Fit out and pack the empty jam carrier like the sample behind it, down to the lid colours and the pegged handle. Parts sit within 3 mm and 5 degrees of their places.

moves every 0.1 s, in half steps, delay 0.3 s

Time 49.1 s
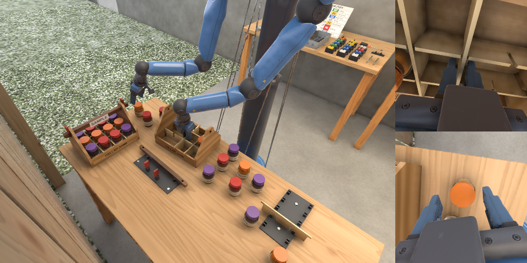C543 R407699532469594514543500590068e503646544 L483717473511598513421501562018e553637470

L502456491500496500500
L505452474500490500506
L511450448500482500500
L516448427500476500500
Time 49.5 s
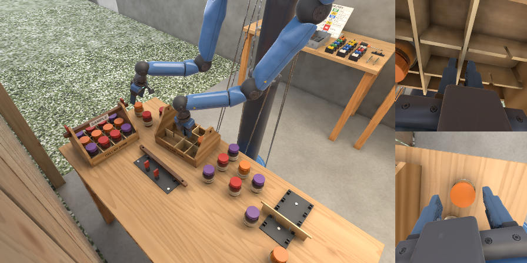C543 R407699532469594514543500590068e503646544 L483711473511599513421500561018e555638470

L522450415500470500500
L527454410498468500500
L533460409498468500500
L541468411498466498500
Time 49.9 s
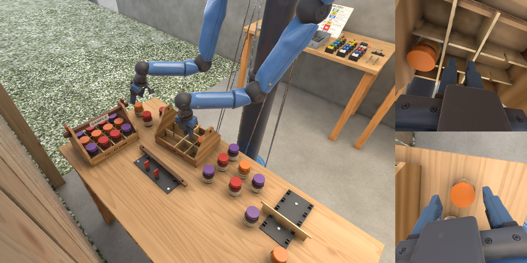C543 R407699532469594514543500590068e503646544 L486699461508599515413500549018e559640467

L548474411498466498500
L556484414500468500500
L563494416500468500500
L570500421498468498500
